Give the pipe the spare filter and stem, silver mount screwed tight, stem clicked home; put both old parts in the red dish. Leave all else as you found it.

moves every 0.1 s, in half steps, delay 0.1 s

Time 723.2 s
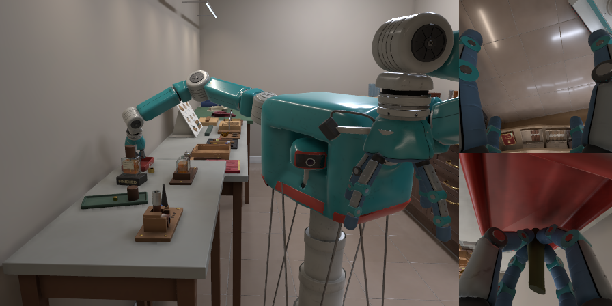C514 R399601633489587548417465544012t500489622i511500622m500515623r487500622e470525621 L553549370500600501454499589126t500573623i573500623m500427623r427500623e622511385

Rt499534469i457502449m499454437r544501440
Rt499534469i457502449m499454437r544501440
Rt499534469i457502449m499454437r544501440
R502498500t499534469i457502449m499454437r544502440
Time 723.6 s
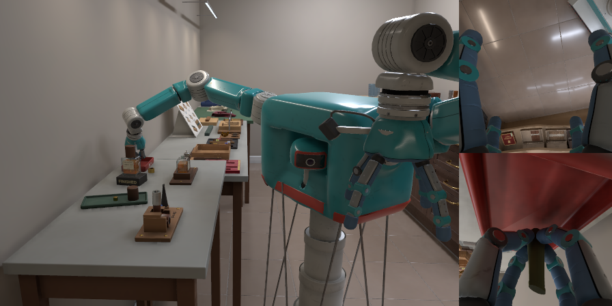C514 R399601633489587548417465544012t500489622i511500622m500515623r487500622e470525621 L553549370500600501454499589126t500573623i573500623m500427623r427500623e622511385

Rt499534470i457502450m499454437r544502440
Rt499533470i457502450m499454437r544502440
R502498502500498500500t499520487i472502479m498466474r532502475
R502498502502496498500t500501500i499500500m500499500r501500500
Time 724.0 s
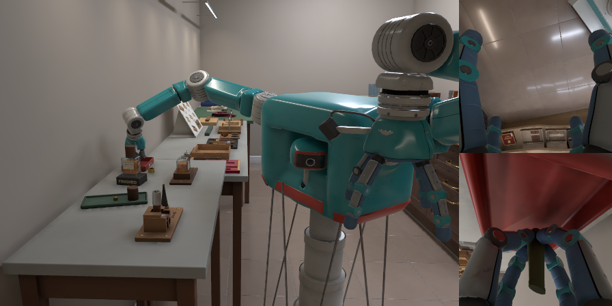C514 R400601633489587548417465543013t500488622i511500622m500515623r487500622e470524622 L553549370500600501454499589126t500573623i573500623m500427623r427500623e622511385

Rt500499500i501500500m500501500r499500500
R500496500500502502500t500498500i502500500m500502500r498500500
Rt500497499i502500499m500502499r498500499
R500498500500498500500t500492499i509500499m500507499r493500499
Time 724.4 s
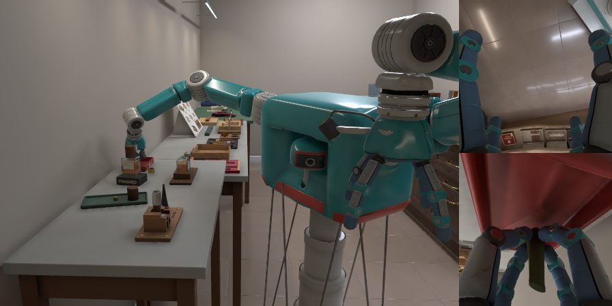C514 R400601633488586549417465543019t500485623i514500623m500518623r484500623e470524621 L553549370500600501454499589126t500573623i573500623m500427623r427500623e622511385

R502490498t500491500i511500500m500508500r491500500
R502476496500502500500i509500500m500505500r493500500e504486498
R505456492498504502500r496500501
R507436482496506502500
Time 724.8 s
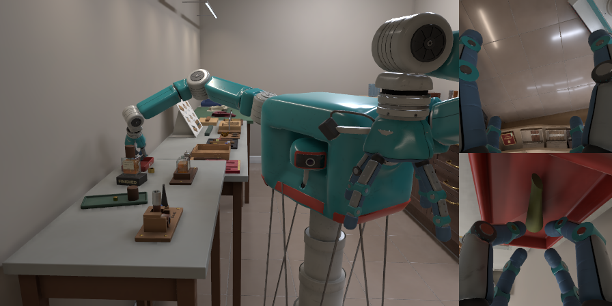C514 R400596632488587549417465543034t500477623i523500623m500524623r477500622e471522622 L553549370500600501454499589126t500573623i573500623m500427623r427500623e622512385

R512422469494506502500
R517414453492506501500
R522418439490506501500
R525424432490506501500
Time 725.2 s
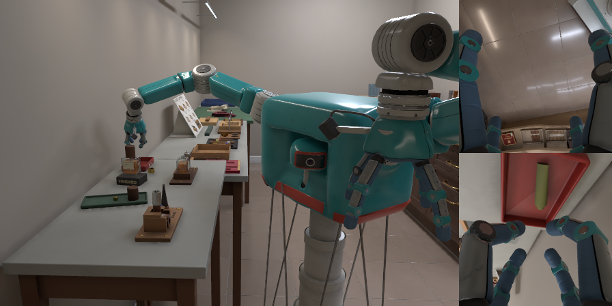C514 R403581624489589544419466548034t500476623i524500623m500524623r476500623e475518624 L553549370500600501454499589126t500573623i573500623m500427623r427500623e622511385

R525426428492508501500
R525428426492508501500e501474488
R525428426492506501500e499472484
R525430426492506499500e497474482
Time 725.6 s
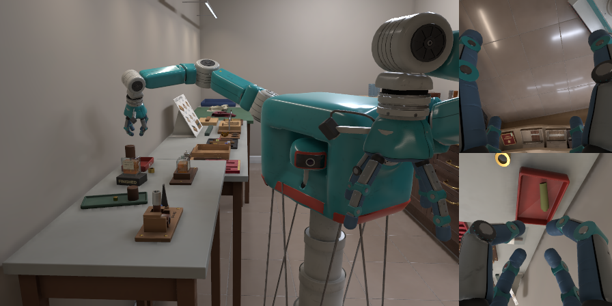C514 R408565608490592539422469554034t500476623i524500623m500524623r476500623e476513624 L553549370500600501454499589126t500573623i573500623m500427623r427500623e622511385

R528440420490508499500
R530454412490508501500
R531474406492506501500
R533494404492506499500
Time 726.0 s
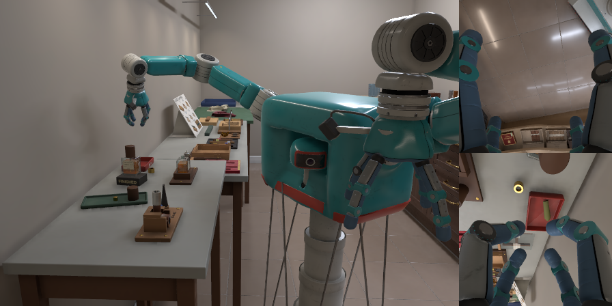C514 R415554589492594533425472560034t500476623i524500623m500524623r476500623e475508619 L553549370500600501454499589126t500573623i573500623m500427623r427500623e622511385

R533508404492506499500e483486465
R533514404490508501500e483486461
R533516402490508501500e481490459
R535516402490506499500e479492454
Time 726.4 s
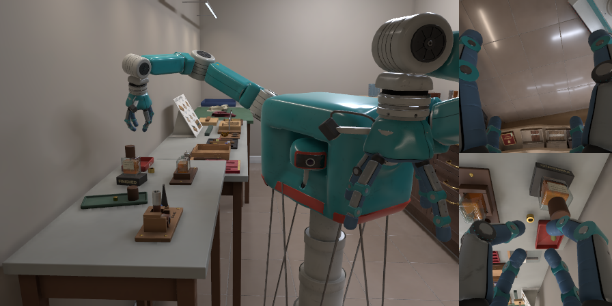C514 R422556568493596528429476566034t500476623i524500623m500524623r476500623e471505611 L553549370500600501454499589126t500573623i573500623m500427623r427500623e622511385

R533516402490506499500e478492450
R533518404492506499500e478494446
R533518404492506499500e480496444
R535516402490508501500e482496441
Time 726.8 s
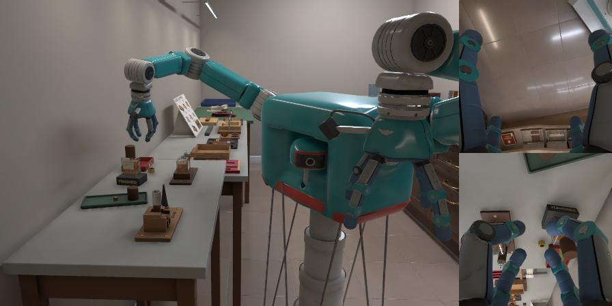C514 R431561543495598521432481571034t500476623i524500623m500524623r476500623e465503597 L553549370500600501454499589126t500573623i573500623m500427623r427500623e622511385

R535514402490508501500
R533514404490506499500
R533516404490506499500
R533518404492506499500
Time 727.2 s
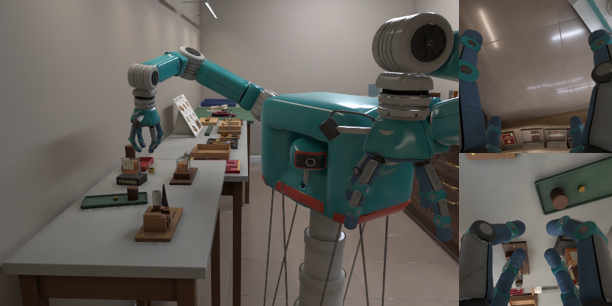C514 R438565522496599515436486576034t500476623i524500623m500524623r476500623e462503582 L553549370500600501454499589126t500573623i573500623m500427623r427500623e622511385

R535516402492506499500e495502425
R535516402490508499500e500502424
R533514404490508499500
R533516404490506499500
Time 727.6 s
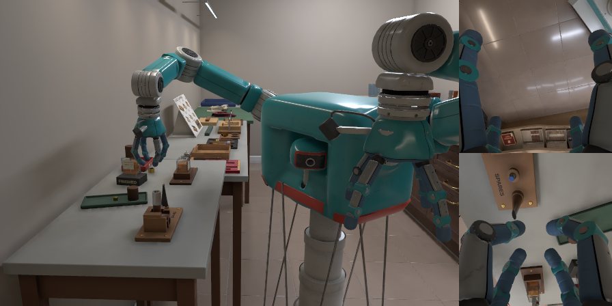C514 R446569500498600509441492580034t500476623i524500623m500524623r476500623e462504565 L553549370500600501454499589126t500573623i573500623m500427623r427500623e622511385

R533520406492506499500
R533528410492506499500
R527540430492506499500
R515550463492506499500e500522470
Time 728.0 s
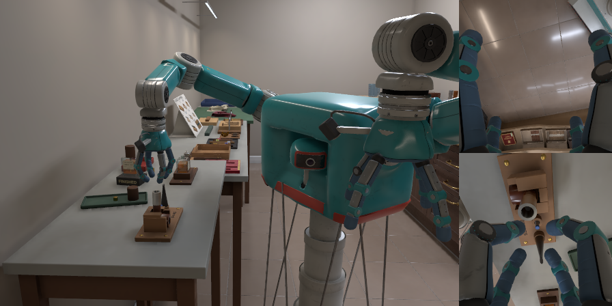C514 R452574482499600504444496583034t500476623i524500623m500524623r476500623e462508552 L553549369500600501454499589126t500573623i573500623m500427623r427500623e622511385

R505550488494504500500
R502538498496502500500
R502522500
hold
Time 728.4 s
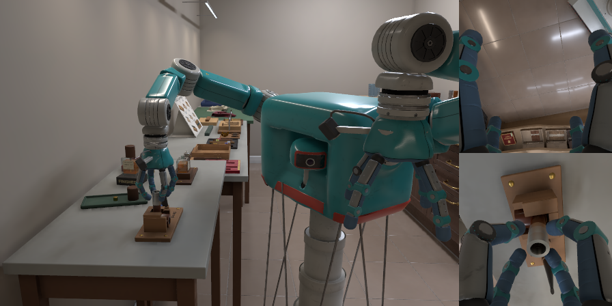C514 R453584479500600501446499584034t500476623i524500623m500524623r476500623e462513548 L553549370500600501454499589126t500573623i573500623m500427623r427500623e622511385

hold
hold
hold
R498498502498498500500t500503500i497500500m500496500r504500500
R496498502498496500500t500511500i489500500m500489500r511500500
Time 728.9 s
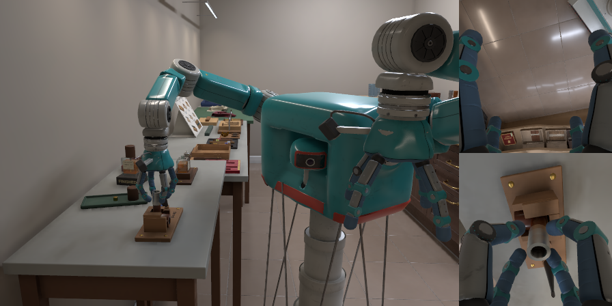C514 R453585479500600500446500584033t500477623i524500623m500523623r476500623e462514549 L553549370500600501454499589126t500573623i573500623m500427623r427500623e622511385

R496498502500500500500r511500500
Rt500504498i494500498m500493497r507500497
R502498500t500515491i477500486m500476485r524500485
R502498500500498500500t500527479i464500468m500463466r536500467
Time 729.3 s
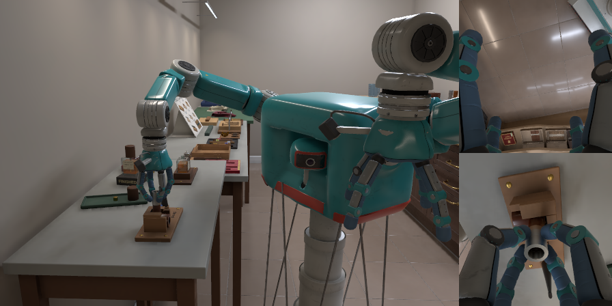C514 R452585479500600500446500584018t500484622i516500622m500515622r485500622e461514548 L553549370500600501454499589126t500573623i573500623m500427623r427500623e622511385

Rt500531474i460500460m500459459r540500460
R502496500500502500500t500526480i464500470m500464469r535500470
R502496502500502500500i466500472m500465471r534500472
R502496502500496500500t500525482
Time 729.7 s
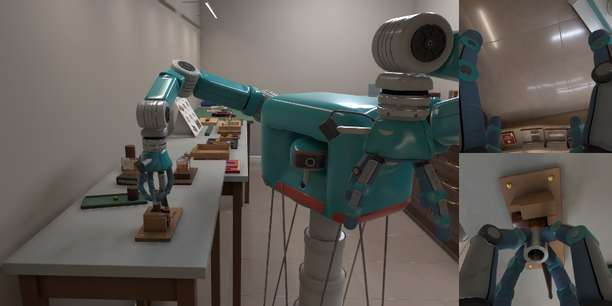C514 R452585479500600500446500584015t500486621i515500621m500514621r486500621e461514548 L553549370500600501454499589126t500573623i573500623m500427623r427500623e622511385

R500496500500484500500m500465470r534500471
R502498500500468500500
R502498502500438500500
R502498502500410500500t500527479i464500468m500463467r536500468
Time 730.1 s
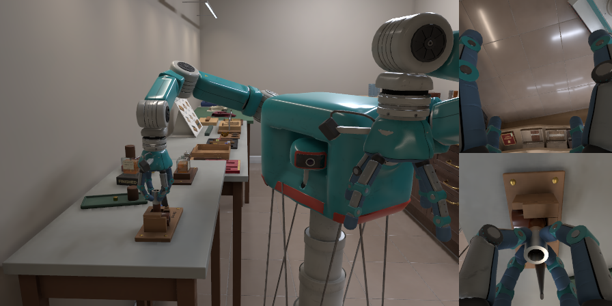C514 R452585479500600500431500573015t500486621i515500621m500514621r486500621e461515549 L553549370500600501454499589126t500573623i573500623m500427623r427500623e622511385

R502498502502398500500t500530476i461500462m500460461r539500462e494516502
R502498500502396498500t500529476
R500496500502394498500t500525482i466500472m500465471r534500472e496514502
R500496500500394500500
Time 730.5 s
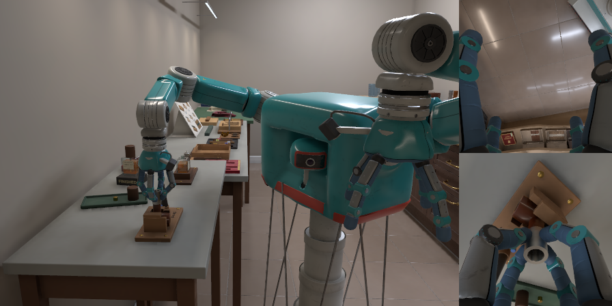C514 R452585479500600500400500505015t500486621i515500621m500514621r486500621e460518550 L553549370500600501454499589126t500573623i573500623m500427623r427500623e622511385

R502496500500396500500
R502498502502394500500e496512500
R500498500502394500500
R502498500500396500500
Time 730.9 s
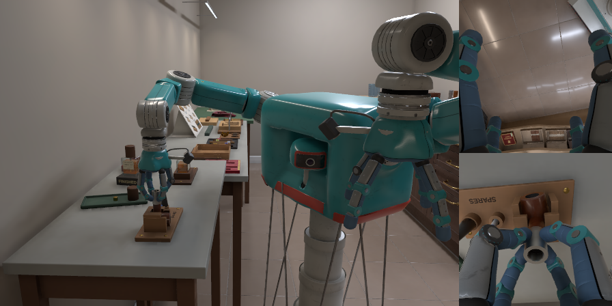C514 R452585479500600500434500425015t500486621i515500621m500514621r486500621e458522550 L553549370500600501454499589126t500573623i573500623m500427623r427500623e622511385

R502496500500396498500e498508502
R500496502502394498500
R502496500502394500500
R502498500500394500500
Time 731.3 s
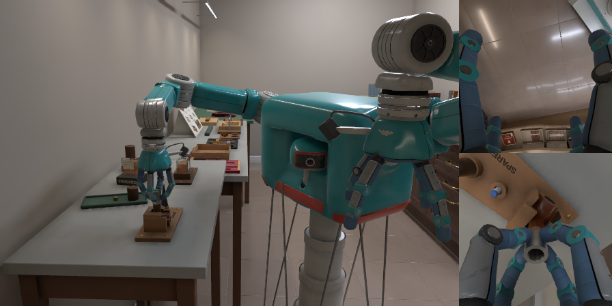C514 R452585479500600500508500400015t500486621i515500621m500514621r486500621e458525551 L553549370500600501454499589126t500573623i573500623m500427623r427500623e622511385

R500498500500394500500e498508502
R500498502502396500500
R502496500502396500500
R502496502502394500500
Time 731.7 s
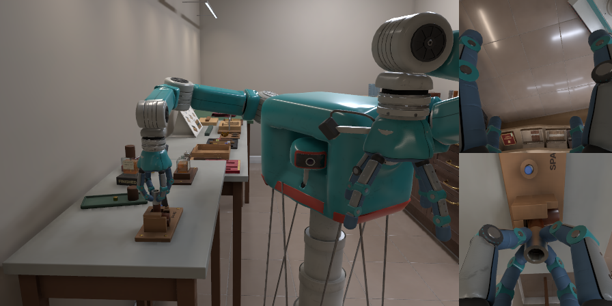C514 R452585479500600500570500428015t500486621i515500621m500514621r486500621e457526551 L553549370500600501454499589126t500573623i573500623m500427623r427500623e622511385

R500496502500394500500e498508504
R500496502500394500500
R502496500502394500500
R502498500502394500500e500504498
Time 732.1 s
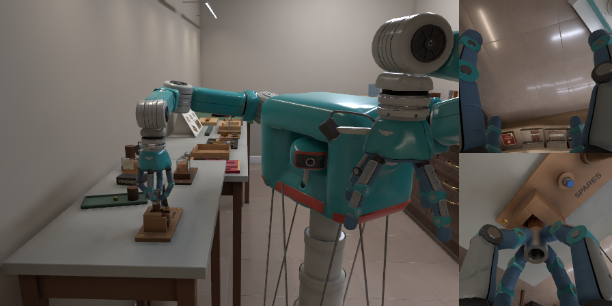C514 R452585479500600500599500510015t500486621i515500621m500514621r486500621e457529551 L553549370500600501454499589126t500573623i573500623m500427623r427500623e622511385

R500498502502396498500
R500496502502396498500
R502498500500394500500
R502498500500398500500e500500502
